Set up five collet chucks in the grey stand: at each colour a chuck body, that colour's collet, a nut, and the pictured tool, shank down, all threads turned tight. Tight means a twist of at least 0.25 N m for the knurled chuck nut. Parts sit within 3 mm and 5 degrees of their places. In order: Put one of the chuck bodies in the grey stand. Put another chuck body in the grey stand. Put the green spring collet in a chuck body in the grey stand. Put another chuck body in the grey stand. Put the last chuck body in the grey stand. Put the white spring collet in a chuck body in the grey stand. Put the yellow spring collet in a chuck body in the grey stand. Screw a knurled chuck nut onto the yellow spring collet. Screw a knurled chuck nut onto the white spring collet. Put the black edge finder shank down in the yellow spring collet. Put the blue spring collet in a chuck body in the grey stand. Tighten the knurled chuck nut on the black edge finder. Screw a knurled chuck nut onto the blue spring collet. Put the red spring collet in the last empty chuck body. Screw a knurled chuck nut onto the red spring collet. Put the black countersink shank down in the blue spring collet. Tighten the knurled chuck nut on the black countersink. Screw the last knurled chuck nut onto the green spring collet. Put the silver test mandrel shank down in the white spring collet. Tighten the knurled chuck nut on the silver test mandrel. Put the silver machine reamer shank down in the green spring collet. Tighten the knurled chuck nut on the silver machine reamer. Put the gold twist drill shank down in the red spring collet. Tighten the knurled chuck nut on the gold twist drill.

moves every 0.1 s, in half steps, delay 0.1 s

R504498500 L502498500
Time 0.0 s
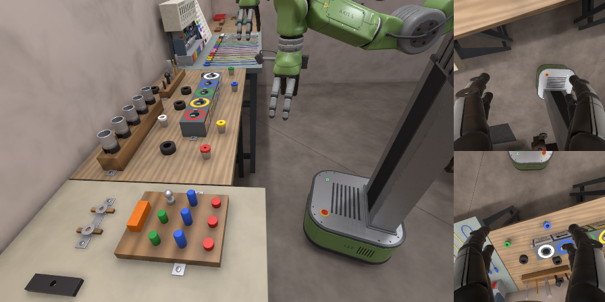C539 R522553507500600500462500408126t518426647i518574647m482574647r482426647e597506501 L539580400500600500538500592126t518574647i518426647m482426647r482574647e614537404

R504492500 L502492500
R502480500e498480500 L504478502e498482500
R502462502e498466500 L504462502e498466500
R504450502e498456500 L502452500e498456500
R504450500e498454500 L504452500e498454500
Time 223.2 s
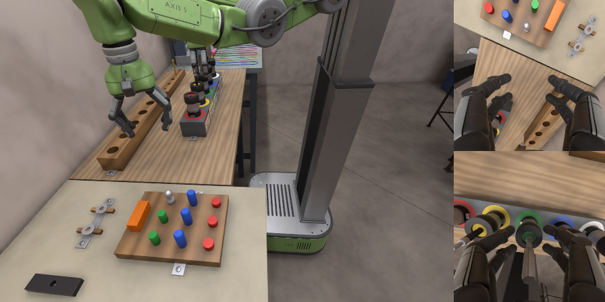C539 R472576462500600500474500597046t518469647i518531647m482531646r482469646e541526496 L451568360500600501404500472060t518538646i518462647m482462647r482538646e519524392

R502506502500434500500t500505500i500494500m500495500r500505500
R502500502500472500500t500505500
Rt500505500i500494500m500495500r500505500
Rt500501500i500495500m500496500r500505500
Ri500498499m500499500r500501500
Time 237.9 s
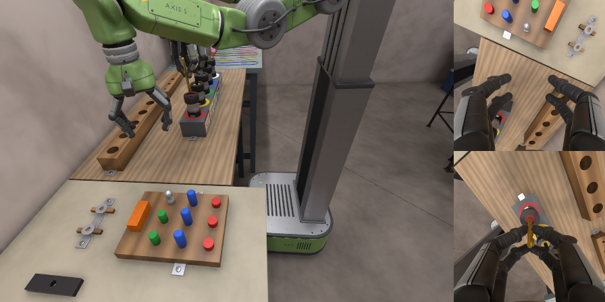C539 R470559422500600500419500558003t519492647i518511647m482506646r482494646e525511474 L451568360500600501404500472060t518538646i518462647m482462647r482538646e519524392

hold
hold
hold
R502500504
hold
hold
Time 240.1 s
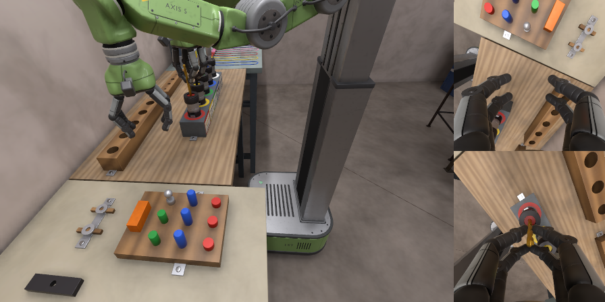C539 R470564422500600499419500559003t519492647i518511646m482506646r482494646e526514475 L451568360500600501404500472060t518538646i518462647m482462647r482538646e519524392

hold
hold
hold
R504514502
R502528502
R502534502
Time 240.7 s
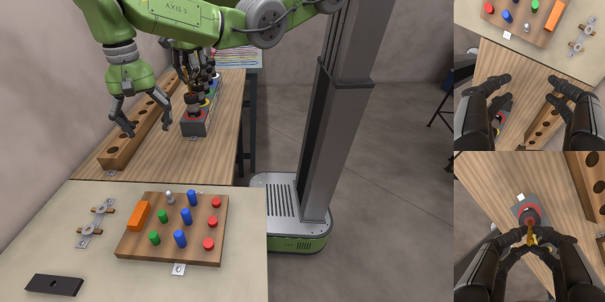C539 R470566422499600499419500559003t519492647i518511646m482506646r482494646e526515475 L451568360500600501404500472060t518538646i518462647m482462647r482538646e519524392

R502528502t500504499i500495499m500497499r500503499
R502516502t500501500i500498500m500499500r500501500
Rt500499500i500501500m500501500r500499500
R502498502t500499500m500501500r500499500
Rt500498499i500502499m500502499r500498499
R500500498t500498500i500503500m500503500r500497500
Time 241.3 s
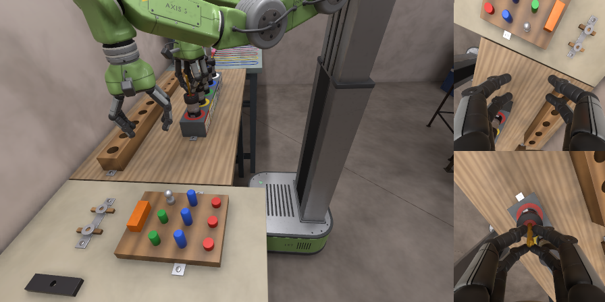C539 R470572422500600499419500559006t519491647i518512647m482507646r482492646e526518475 L451568360500600501404500472060t518538646i518462647m482462647r482538646e519524392

R496502494500502500500t500494500i500506500m500506500r500494500
R491504490502504500500t500489500i500511500m500512501r500488501
R489504489502504500500t500485500i500515500m500516501r500484501
R491502488500504500500t500484500i500516500m500518501r500483501
R494504492i500510500
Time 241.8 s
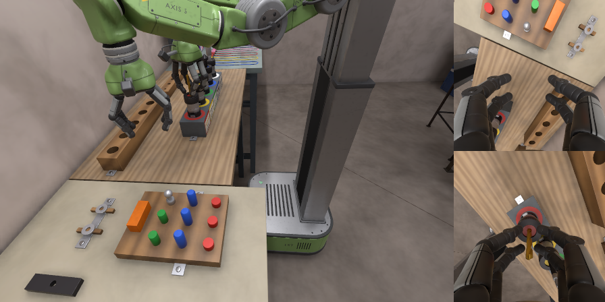C539 R468573420500600500420500560027t519480647i518522647m482518647r482482647e524518473 L451568360500600501404500472060t518538646i518462647m482462647r482538646e519524392

R498510496500504500500i500503500m500507500r500493500
R500516500
R502516502500504502500i500499500
R502512502t500504500i500497500m500496500r500504500
R504506502498500500500t500506500i500495500m500494500r500506500
